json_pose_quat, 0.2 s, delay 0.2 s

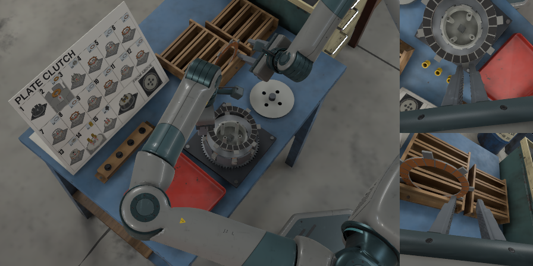R 645 -211 894, 71 -26 -65, 1 -93 38, 42. L 579 85 907, 0 0 -100, -72 70 0, 13. Camera 191 574 2140, 28 -34 -90, -77 -63 0
{"right": {"position": [0.645, -0.211, 0.894], "rotation": [0.176, 0.905, 0.079, 0.378], "gripper": 0.042}, "left": {"position": [0.579, 0.085, 0.907], "rotation": [0.001, -0.390, 0.921, 0.000], "gripper": 0.013}}

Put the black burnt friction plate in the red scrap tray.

{"left": {"position": [0.585, 0.136, 0.943], "rotation": [0.000, -0.383, 0.924, 0.001], "gripper": 0.004}}
